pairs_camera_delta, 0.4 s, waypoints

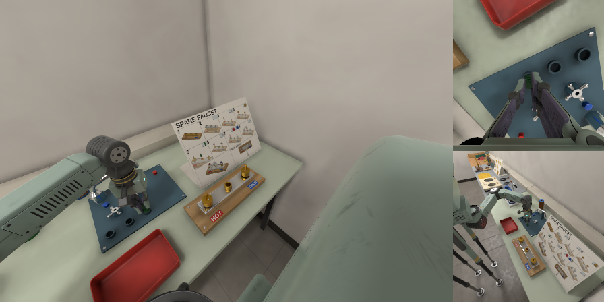R -296 190 536, 0 77 63, -95 19 -24, 10. Base. Camera 535, 0 -78 -63

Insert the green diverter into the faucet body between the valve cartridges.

position x=+28 y=-44 z=-26 grip=-10 | base forward=+0 left=+0 turn_left=+0.0
